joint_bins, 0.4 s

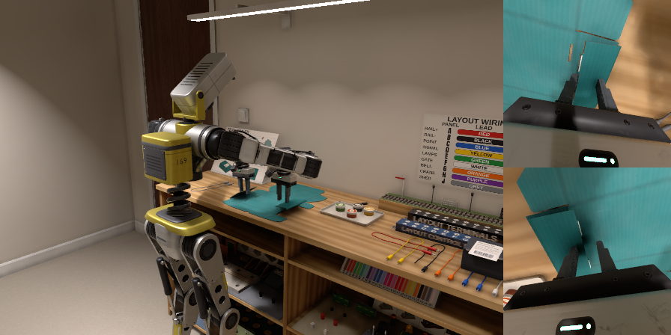R joints 69 35 -82 96 73 -86 61, 447 -134 53, 0 1 -100, 1 100 1, 35. L joints 77 33 -96 94 80 -73 61, 450 113 35, 0 -8 -100, 1 100 -8, 35. Torso joints 469. Base. Camera -851 -1157 647, 70 66 -26, 68 -73 -1

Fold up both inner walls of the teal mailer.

124 131 126 126 129 141 124 80 130 128 128 129 128 125 129 78 129 128 128 128
